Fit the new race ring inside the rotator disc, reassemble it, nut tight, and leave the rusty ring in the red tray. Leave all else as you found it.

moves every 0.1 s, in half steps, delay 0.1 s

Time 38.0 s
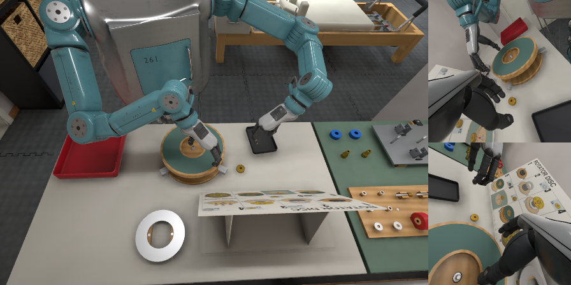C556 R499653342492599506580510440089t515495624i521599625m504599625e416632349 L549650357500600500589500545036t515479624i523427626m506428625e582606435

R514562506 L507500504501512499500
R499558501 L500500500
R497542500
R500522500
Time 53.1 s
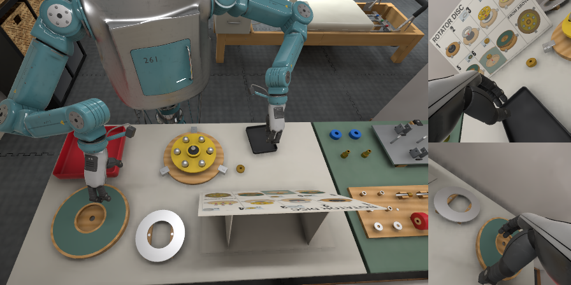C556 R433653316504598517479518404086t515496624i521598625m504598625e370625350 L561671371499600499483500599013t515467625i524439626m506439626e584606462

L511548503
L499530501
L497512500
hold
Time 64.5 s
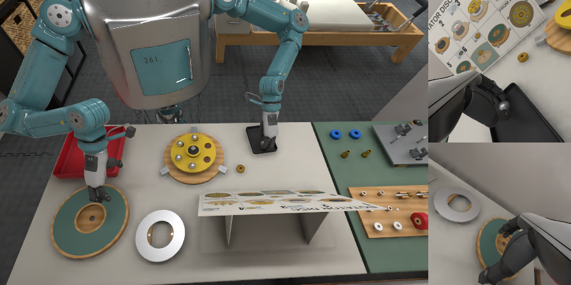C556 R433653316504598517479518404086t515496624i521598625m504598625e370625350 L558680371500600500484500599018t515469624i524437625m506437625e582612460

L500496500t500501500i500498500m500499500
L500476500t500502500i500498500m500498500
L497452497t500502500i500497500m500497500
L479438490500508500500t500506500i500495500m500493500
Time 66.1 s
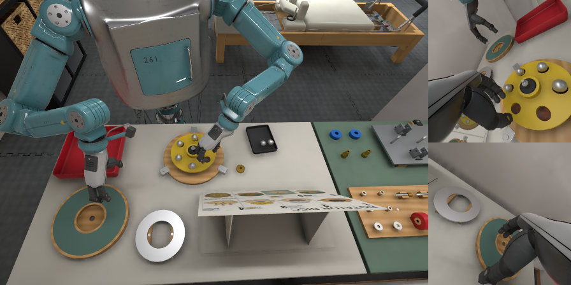C556 R433653316504598517479518404086t515496624i521598625m504598625e370625350 L504664347500600500574500567033t515477624i524429625m506429625e569618417

L432534471500536500500
L463542486500520500500
L489538494
L500522500
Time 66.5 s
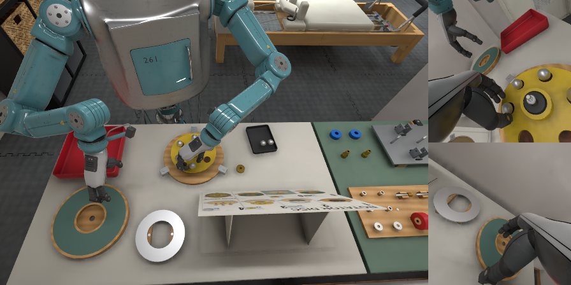C556 R433653316504598517479518404086t515496624i521598625m504598625e370625350 L489670341500600501590500544033t515477624i524429625m506429625e557621405

Le504498501
L500502500
hold
hold
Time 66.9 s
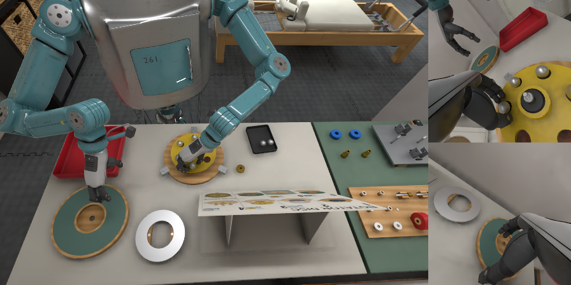C556 R433653316504598517479518404086t515496624i521598625m504598625e370625350 L489672341500600500590500545033t515477624i524429625m506429625e556621405

Lt500495500i500505500m500505500
hold
Li500505500m500505500
Lt500496500i500505500m500505500
Lt500496500i500505500m500505500
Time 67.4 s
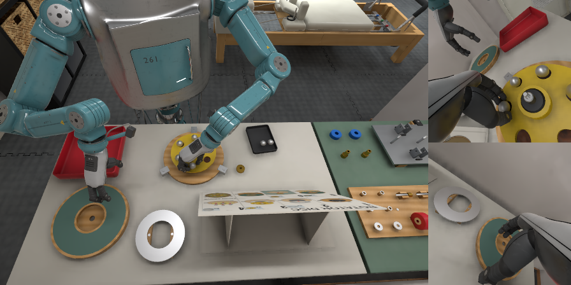C556 R433653316504598517479518404086t515496624i521598625m504598625e370625350 L489672341500600500589500545024t515473624i524434625m506434625e556621405

hold
Lt500499500i500501500m500501500
Lt500495498i499502499m500502498
Lt501491498i499503499m500504498
Lt501490497i499504498m500505497
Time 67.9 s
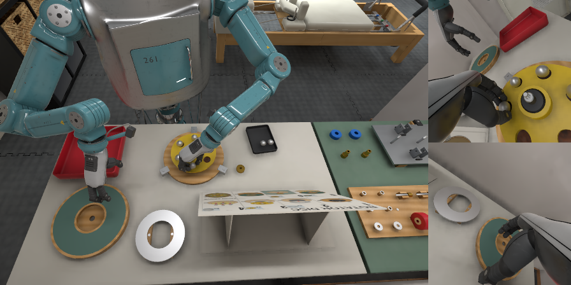C556 R433653316504598517479518404086t515496624i521598625m504598625e370625350 L489672341500600500589500545020t515472625i524437626m506436626e556621405

L510500502499482501500t501490498i499505499
L525498503499454501500m499506499
L534498509500432500500t500491498
L534498514500426500500m500506498
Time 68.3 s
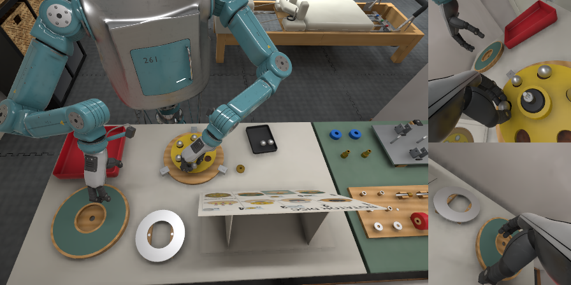C556 R433653316504598517479518404086t515496624i521598625m504598625e370625350 L491672341500600500582500557018t516470624i523438625m507437625e559622408

L532498519499424501500
L532498519499424501500
L531500523501424501500
L527502527501424501500
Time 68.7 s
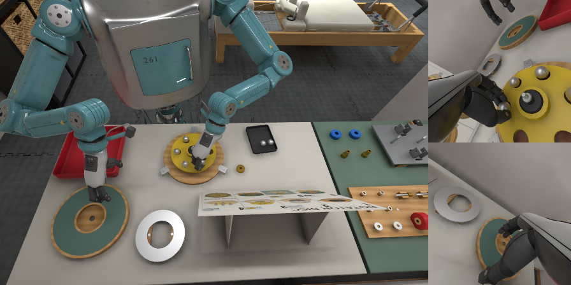C556 R433653316504598517479518404086t515496624i521598625m504598625e370625350 L498672345500600500541500591018t515470624i523438626m507437625e562627417

L524490527500440500500
L522468520499468499500
L537464523501488499500
L560480536501494499500e548474543
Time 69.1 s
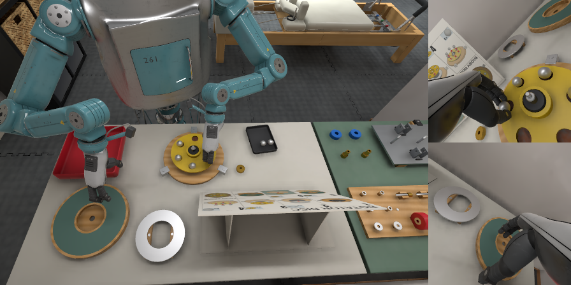C556 R433653316504598517479518404086t515496624i521598625m504598625e370625350 L504669350500600499501501600018t515470624i523438626m507437625e560632421

L579498549500494500500e559470568
L586504553500494500500
L586504553500494500500
L584504552501494499500
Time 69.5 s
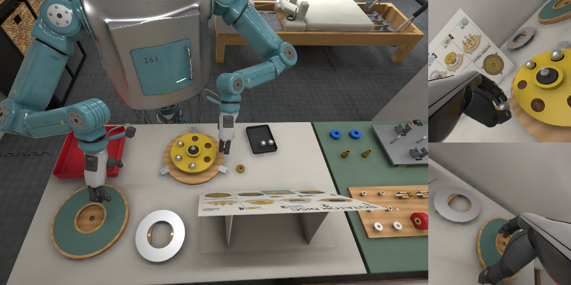C556 R433653316504598517479518404086t515496624i521598625m504598625e370625350 L518667359500600499496501600018t515470624i523438626m507437625e571627434

L584506552501492499500
L584506552500492500500
L587504552500492500500
L586504553503494500500
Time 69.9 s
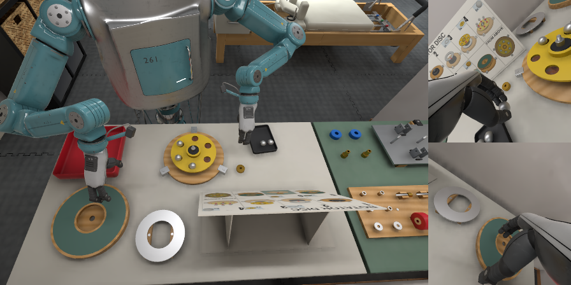C556 R433653316504598517479518404086t515496624i521598625m504598625e370625350 L536668370500600499491501600018t515470624i523438626m507437625e580617452

L584504552503494500500
L586504550500492500500
L576514546500492500500
L559536537
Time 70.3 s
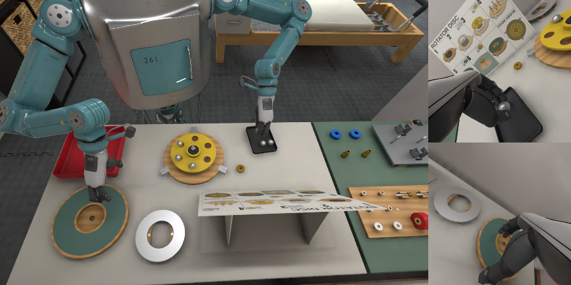C556 R433653316504598517479518404086t515496624i521598625m504598625e370625350 L554669380500600500486500599018t515470624i523438626m507437625e583603468

L538550524
L518552510500498500500
L504538501
L497518500
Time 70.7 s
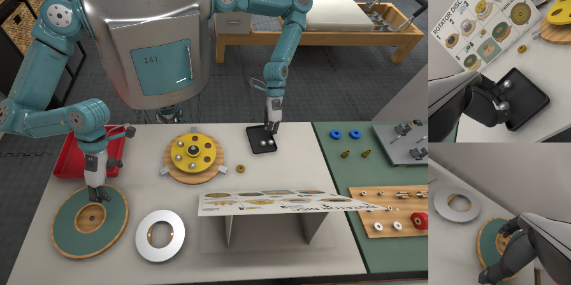C556 R433653316504598517479518404086t515496624i521598625m504598625e370625350 L563678386500600500483500599018t515470624i523438626m507437625e583600473

hold
hold
hold
L500500500500502500500t500495499i500502499m500502499
L500500500500504500500t501500500i500501500m500501500
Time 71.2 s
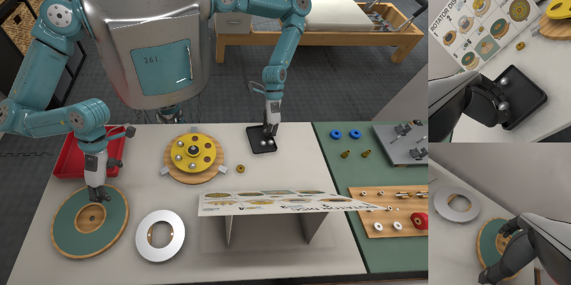C556 R433653316504598517479518404086t515496624i521598625m504598625e370625350 L563680386500600500483500598018t515470624i523438626m507437625e583601472

L501500499t500501500i500499500m500499500
L501496499t500502500i500498500m500498500
L500472500500498500500t500502500i500497500m500497500
L496446499500500500500t500502500i500497500m500497500
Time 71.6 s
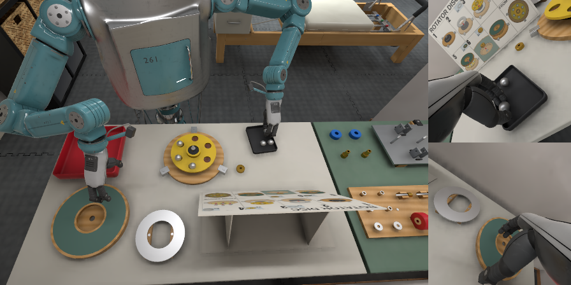C556 R433653316504598517479518404086t515496624i521598625m504598625e370625350 L563680386500600500484500599021t516472625i524437626m507436625e583601472

L472436483500512500500t500505500i500493500m500494500
L444442466500526500500t500504500
L414464447500542500500e503538446
L396484437500552500500
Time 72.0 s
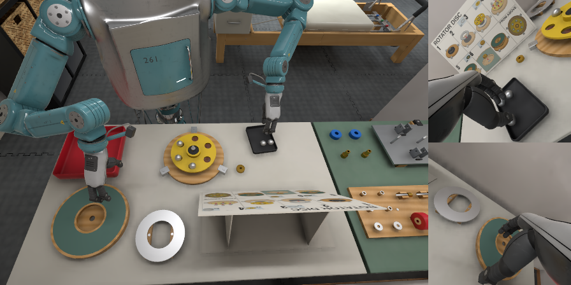C556 R433653316504598517479518404086t515496624i521598625m504598625e370625350 L557668383500600500493500600031t515476625i524431626m507430625e584599471

L389494432500556500500
L388494431500556500500
L388494431500556500500
L388494431500556500500
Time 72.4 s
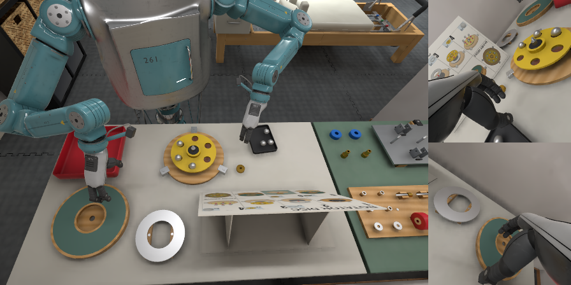C556 R433653316504598517479518404086t515496624i521598625m504598625e370625350 L535666369500600500531500595033t515477624i524429626m507429625e582611452

L388494431500556500500
L388494431499556501500
L387494434499556501500
L390496434497556500500
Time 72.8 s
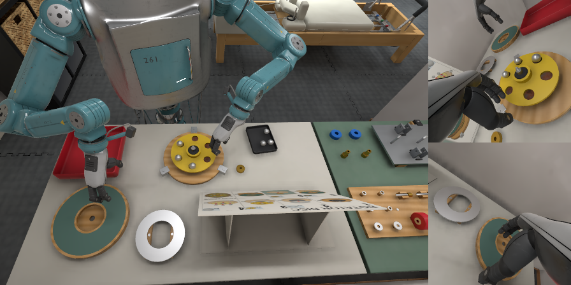C556 R433653316504598517479517404086t515496624i521598625m504598625e370625350 L511664354500600501567500575033t515477624i524429626m507429625e573619427

L402510440497550500500
L420528453500540500500
L454540473500522500500e455508460
L483542491
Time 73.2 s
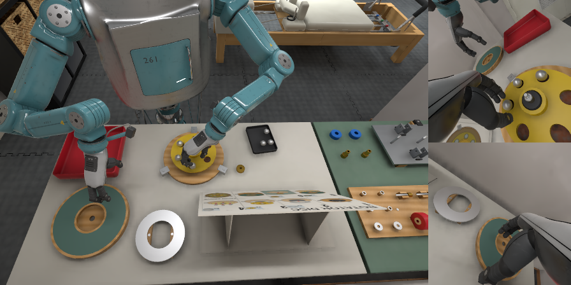C556 R433653316504598517479518404086t515496624i521598625m504598625e370625350 L491667342500600500589500546033t515477624i524429626m507429625e558621407

L500528500
hold
hold
hold
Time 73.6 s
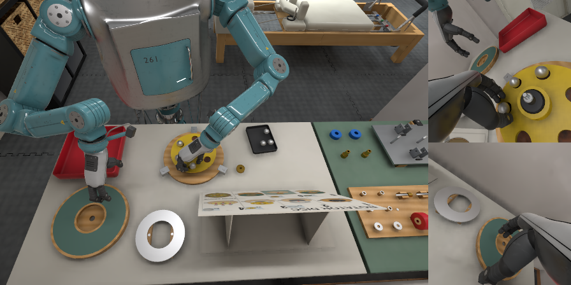C556 R433653316504598517479518404086t515496624i521598625m504598625e370625350 L488672341500600500590500543033t516477624i524429625m507429625e555623405

Lt499500500
Lt500494500i500505500m500505500
hold
Li500505500m500505500
Lt500494500i500506500m500505500
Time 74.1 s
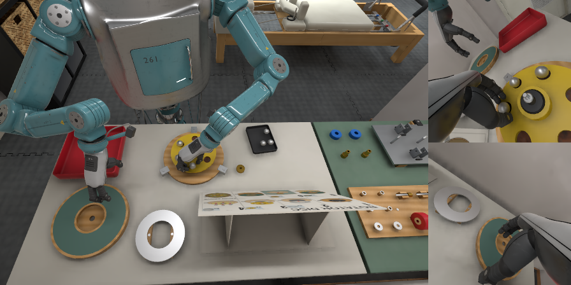C556 R433653316504598517479518404086t515496624i521598625m504598625e370625350 L488672341500600500590500543027t515475625i524433626m507432625e555623405

Lt500495500m500505500
Lt500497500i500502500m500501500
Lt500495498i500501499m499502499
Lt500491497i500503499m499503498
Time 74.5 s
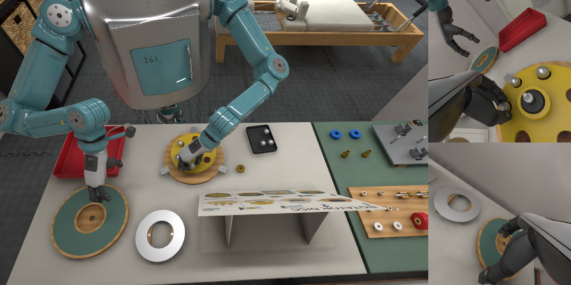C556 R433653316504598517479518404086t515496624i521598625m504598625e370625350 L488672341500600500590500544020t516472625i524438626m507436626e555622405

Lt500489497i499504499m499505498
Li499504499m500505498
L510500502500484500500i499505499m500506498
L525500503500454500500
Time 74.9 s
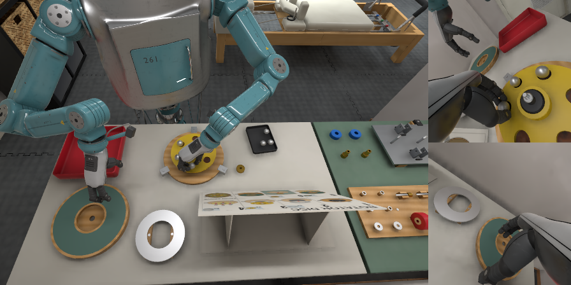C556 R433653316504598517479518404086t515496624i521598625m504598625e370625350 L489672341500600500590500544018t515470624i524438625m506436625e555623405

L537498506499432501500
L537498514499424501500
L534498517500424500500
L532500519500424500500
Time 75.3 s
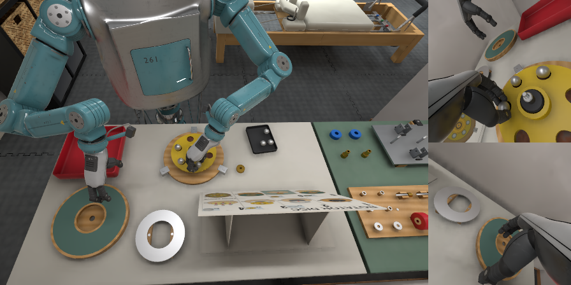C556 R433653316504598517479518404086t515496624i521598625m504598625e370625350 L495672343500600500565500576017t515470624i524438625m506437625e560625413

L531500523500422500500
L528500529500422500500
L525488529500438500500
L524468521500466500500
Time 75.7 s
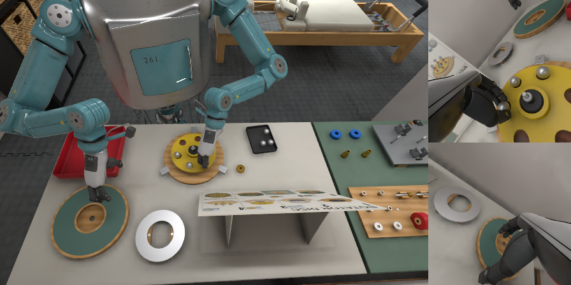C556 R433653316504598517479518404086t515496624i521598625m504598625e370625350 L501672347500600500522500598017t515470624i524438625m506437625e559633420

L538466527500488500500
L563482542500494500500
L582498555500494500500e560472576
L587504557500492500500e560464584
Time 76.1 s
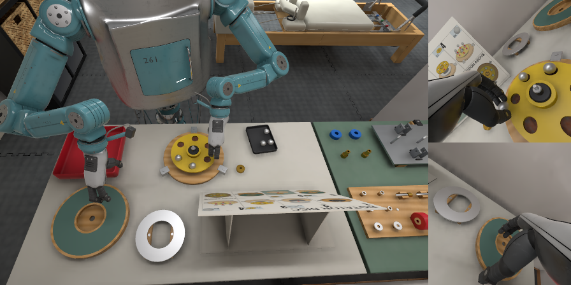C556 R433653316504598517479518404086t515496624i521598625m504598625e370625350 L508667353500600499499501600017t515470624i524439625m506437625e564632427

L587504557501492499500
L586506559501492499500
L586506559500492500500
L587504557500492500500
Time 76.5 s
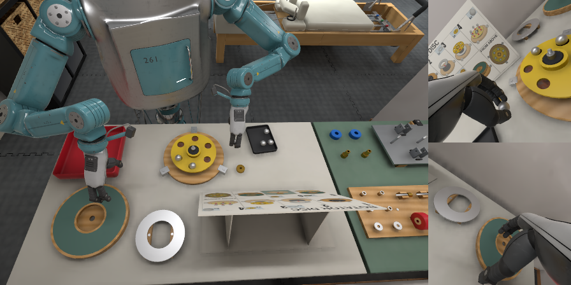C556 R433653316504598517479518404086t515496624i521598625m504598625e370625350 L528668366500600500492500600017t515470624i524439625m506437625e576624445

L587504557503492500500
L587504557503492500500
L579516552500492500500
L565534543500494500500
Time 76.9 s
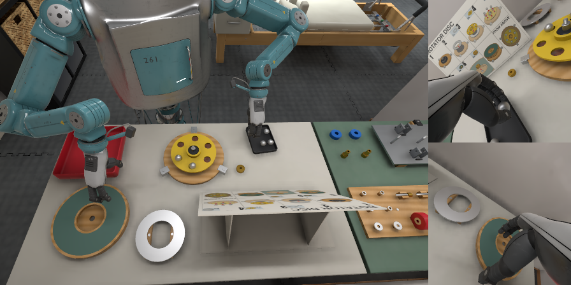C556 R433653316504598517479518404086t515496624i521598625m504598625e370625350 L546669378500600500487500599017t515470624i524439625m506437625e582609464

L542548529
L518552513501498499500
L503542503
hold
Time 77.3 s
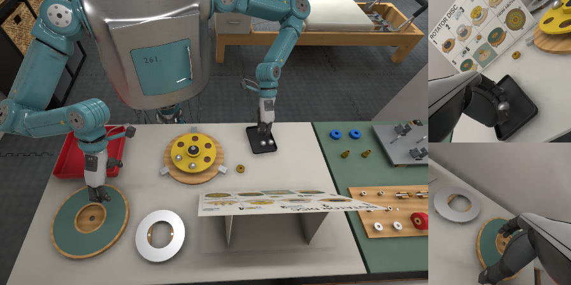C556 R433653316504598517479518404086t515496624i521598625m504598625e370625350 L556677385500600500484500599017t515470624i524439625m506437625e582604471

L500504500
hold
hold
L500500500499502501500t500495499i500502499m500503499
Lt500499500i500501500m500501500
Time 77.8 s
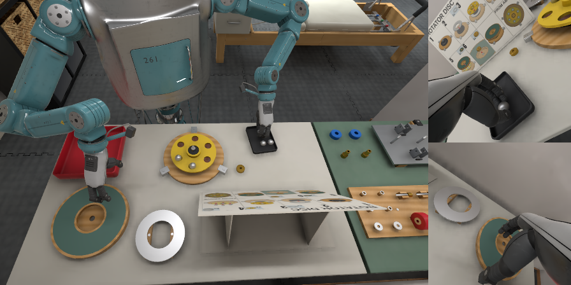C556 R433653316504598517479518404086t515496624i521598625m504598625e370625350 L556680385500600500483500599017t515470624i524439625m506437625e582606470

L500500500500502500500t500501500i500499500m500499500
L500494500t500502500i500498500m500498500
L500472500t500502500i500497500m500497500
L497446497t500503500i500497500m500497500
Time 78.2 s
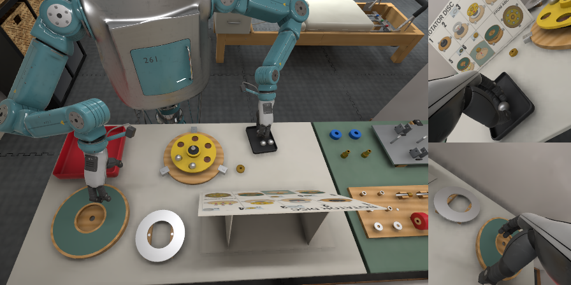C556 R433653316504598517479518404086t515496624i521598625m504598625e370625350 L555680385500600500485500599021t515472625i524437625m506435625e582605471

L475436483500510500500t500505500i500492500m500495500
L447440466500528500500i500494500
L420456447500544500500m500497500e501536441
L403474435500554500500e495552415
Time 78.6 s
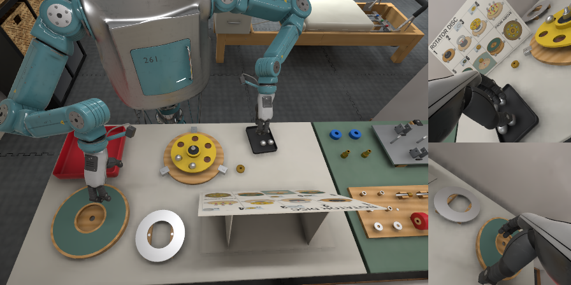C556 R433653316504598517479518404086t515496624i521598625m504598625e370625350 L552669382500600500490500599029t515475625i524432625m506431625e583604469

L393486428500560500500
L390488428500560500500
L390486428500560500500
L392486430500560500500
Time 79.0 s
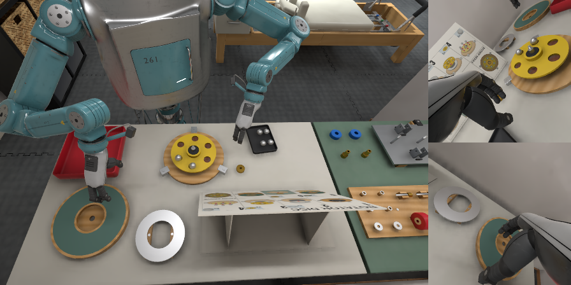C556 R433653316504598517479518404086t515496624i521598625m504598625e370625350 L529664367500600500534500594033t515477624i524430626m506429626e580615448

L392486430499560501500
L392486430499560501500
L392486430500560500500
L395494433499558499500
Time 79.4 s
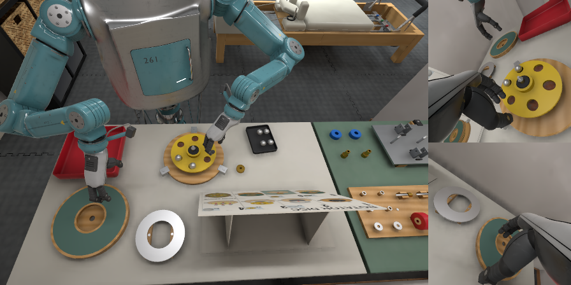C556 R433653316504598517479517404086t515496624i521598625m504598625e370625350 L506661352500600500571500571033t515477624i524430626m506429626e571620423

L421524448497544500500
L452556468499526501500
L480564488499512501500
L494552497
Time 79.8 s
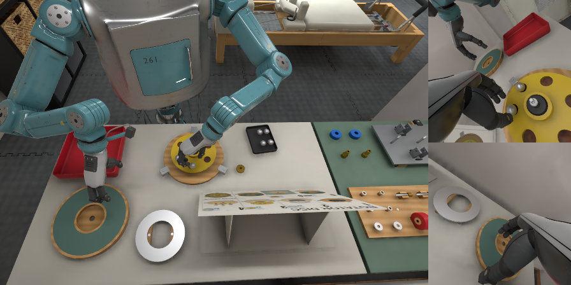C556 R433653316504598517479518404086t515496624i521598625m504598625e370625350 L489665341500600500590500545033t515477624i524430626m506429626e557622405

L500528500
hold
hold
Lt500496500i500503500m500503500
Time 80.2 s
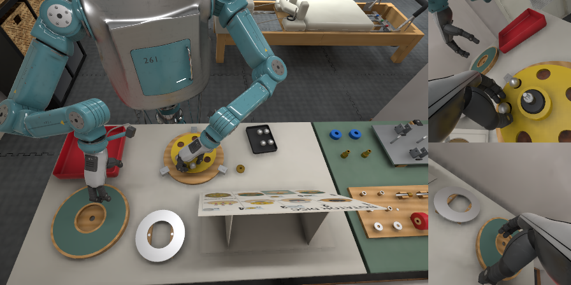C556 R433653316504598517479518404086t515496624i521598625m504598625e370625350 L488672341500600500590501543033t515477624i524430626m506429626e555625406

Lt500494500i500506500m500505500
Lt500494500m500505500
Lt500494500i500506500m500506500
Lt500495500i500504500m500505500
